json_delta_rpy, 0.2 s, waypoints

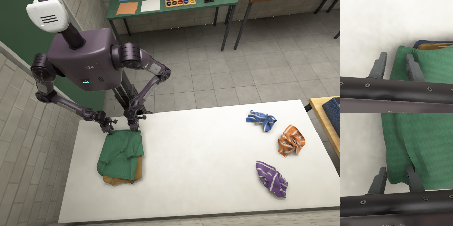R 222 -105 850, 14 0 -99, 99 -1 14, 36. L 225 105 851, 14 0 -99, 99 -2 14, 36. Base. Camera 708 428 2014, -45 -4 -89, 7 99 -9

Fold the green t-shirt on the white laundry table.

{"right": {"position": {"x": 6.2, "y": -0.7, "z": 52.7}, "grip": 0.30}, "left": {"position": {"x": 6.4, "y": 0.1, "z": 52.6}, "grip": 0.30}, "base": {"forward": 0.1, "left": 0.2, "turn_left": 0.0}}
